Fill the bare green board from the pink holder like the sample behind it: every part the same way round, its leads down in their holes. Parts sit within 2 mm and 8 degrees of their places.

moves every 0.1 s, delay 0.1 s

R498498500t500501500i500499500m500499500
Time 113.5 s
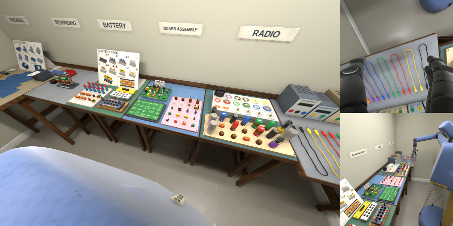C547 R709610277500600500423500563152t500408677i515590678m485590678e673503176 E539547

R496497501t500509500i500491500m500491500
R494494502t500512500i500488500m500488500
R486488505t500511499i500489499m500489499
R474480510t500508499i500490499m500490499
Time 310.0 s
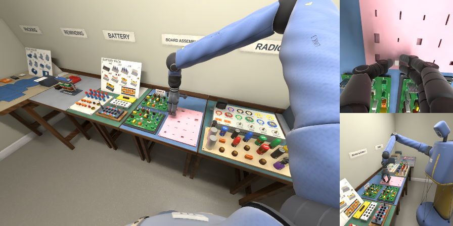C544 R505639404500600500467500406013t500482676i515517678m485517678e593501365 E493543

Rt500502500i500498500
Rt500500501i500499500
Rt500499500i500501500
Rt500499500i500501500
Rm500500501
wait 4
Rt500505500i500495500m500494500
hold
Rt500505500i500495500m500494499
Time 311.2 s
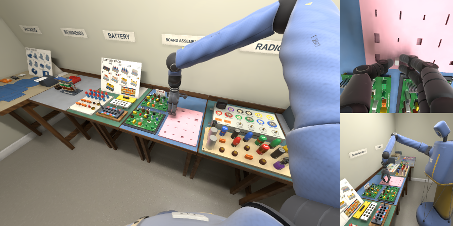C544 R505639404500600500467500406009t500484676i515515678m485515679e593501365 E493543

Rt500505500i500495500m500494499
Rt500501499i500499499m500498499
Rt500502499i500498499
R499494499
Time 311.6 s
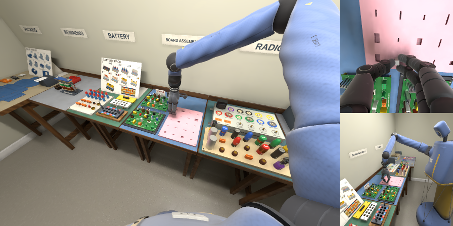C544 R505639404500600500467500406003t500486677i515513678m485510678e593501365 E493543

R498486499t500503499i500497499m500499500
R491477497m500498500e495488496
R478471495e485484497
R461472492e472487502
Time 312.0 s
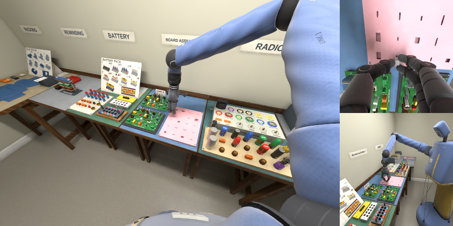C544 R502632404500600500467500406003t500486676i515513678m485510678e590496363 E493543

R445482489e459493507
R436493487e449501511
R434498487500501500500e447505511
R435498487e447507509
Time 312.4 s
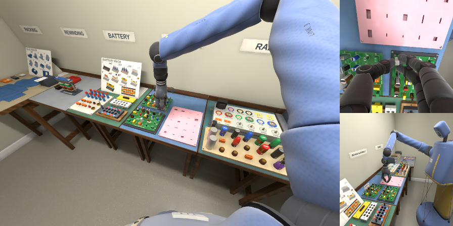C544 R479626400500600500467500406003t500486676i515513678m485510678e569494367 E493543

R435498487e446507506
R441501487e450508504
R448505488e456511504
R459509491e465514504
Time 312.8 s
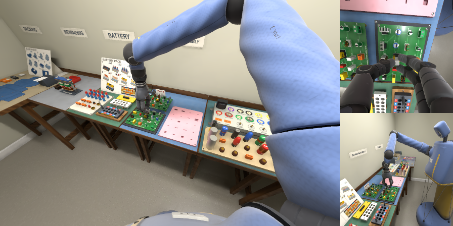C544 R452626394501600500466500406003t500486676i515513678m485510678e546497369 E493543

R471514494500501501500e475515504
R483516496
R492514498
R497509498
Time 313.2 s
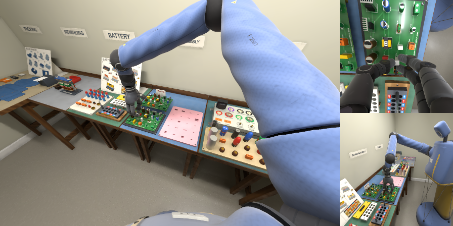C544 R441633392500600499465499406003t500486676i515513678m485510678e538502370 E493543

R499505498
hold
R499500499
hold
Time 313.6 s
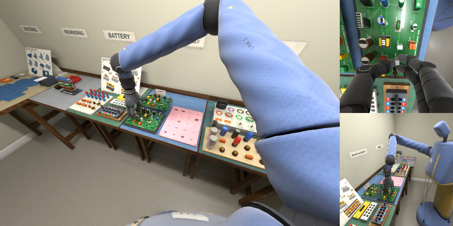C544 R441635392500600499465499406003t500486676i515513678m485510678e538503370 E493543

hold
hold
hold
R499500500498502501500
R499501501496503502500
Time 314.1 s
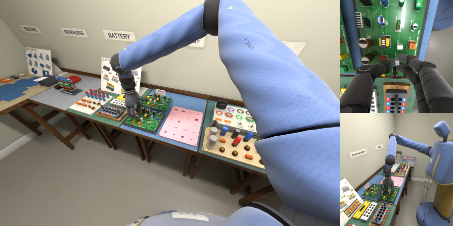C544 R440636392499600498464498407003t500486676i515513678m485510678e539504371 E493543

R500504500497502501500
R499505499
R499504498
R499502498500500500500
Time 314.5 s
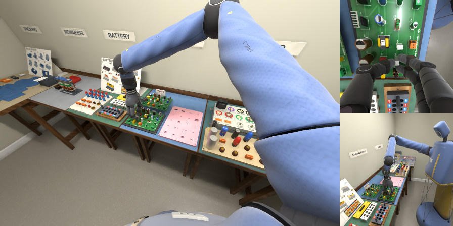C544 R440638393498600496462495407003t500486676i515513678m485510678e539506372 E493543

hold
R500500499
hold
R499499499
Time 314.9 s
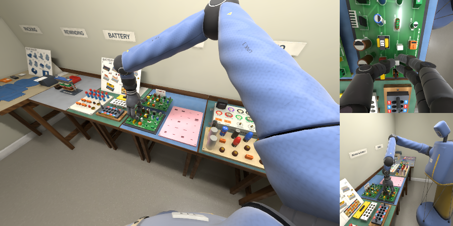C544 R440638393498600495462495408002t500486676i515513678m485510678e539507372 E493543

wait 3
Rt500501500i500498500m500499500
Rt500501500i500499500m500500501
Rt500498500i500502500m500502500
Rt500497500i500503500m500503500
Rt500496500i500504500m500505500
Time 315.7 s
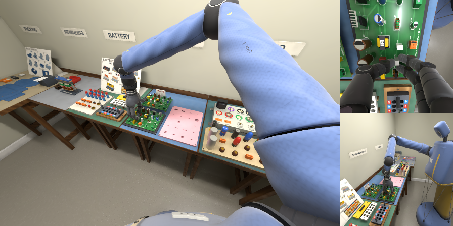C544 R440638393498600495462495408006t500485677i515514678m485511678e539507372 E493543

Rt500496500i500505500m500508500
Ri500503500m500506500
hold
Rm500501500
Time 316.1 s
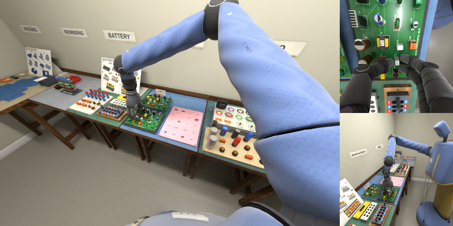C544 R440638393498600495462495408015t500481677i515518678m485518679e539507372 E493543

Rt500499500
R499497499
R499494499
R499486499
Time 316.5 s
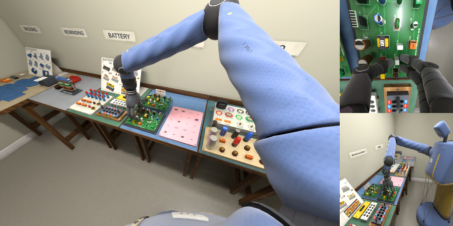C544 R440637393498600495462495408015t500480677i515518678m485518679e540506372 E493543

R499476499
R500476499
hold
R499497499
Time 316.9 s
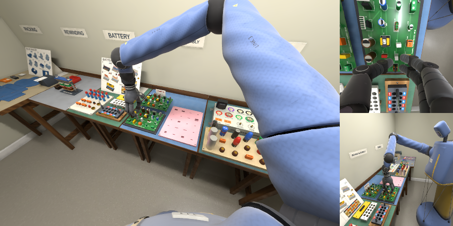C544 R440629393498600496462495407015t500480677i515518678m485518678e541502370 E493543

hold
hold
R504484498t500492500i500508500m500508500e504490496
R512469497t500484500i500516500m500516500e514480493
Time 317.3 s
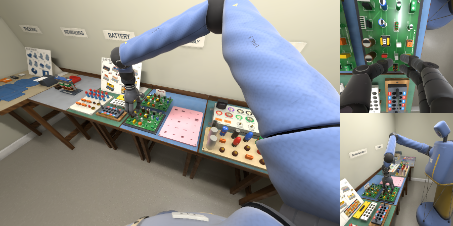C544 R441627392498600495462495408019t500479677i515520678m485520678e542500369 E493543

R536462494t500479500i500521500m500521500e537476492
R560466490e560477491
R576470489e574479487
R580474489e576482483
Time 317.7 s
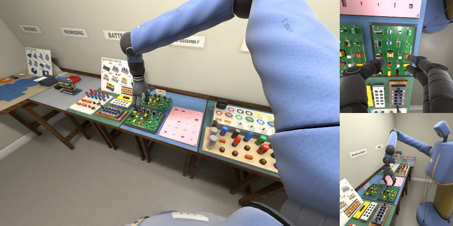C544 R464613389497600496462496407059t500459677i515540678m485540679e566489364 E493543

R567481490e563488484
R548486491e544493487
R527492494e524497492
R512497497
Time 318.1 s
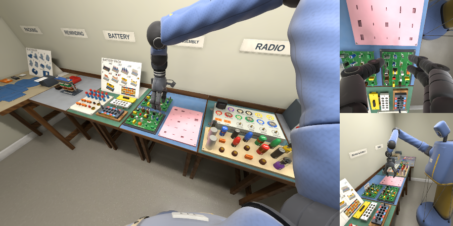C544 R486606386497600496462495407060t500458677i515540678m485540679e587484358 E493543

R504499499499500499500
hold
hold
hold
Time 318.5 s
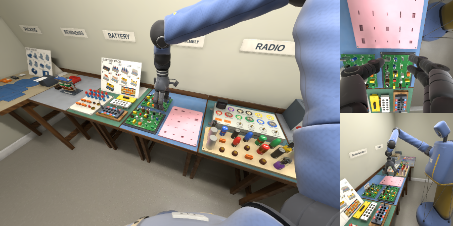C544 R488606386498600495462495408060t500458677i515540678m485540679e588484358 E493543

hold
hold
hold
hold
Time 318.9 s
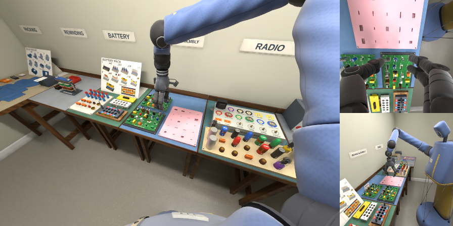C544 R488606386498600495462495408060t500458677i515540678m485540679e588484358 E493543

hold
hold
hold
hold
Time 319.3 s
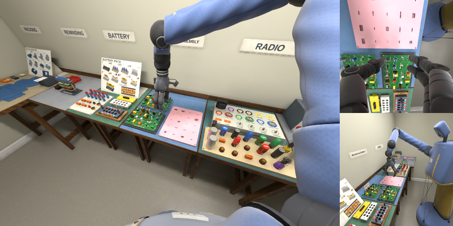C544 R488606386498600495462495408060t500458677i515540678m485540679e588484358 E493543

done
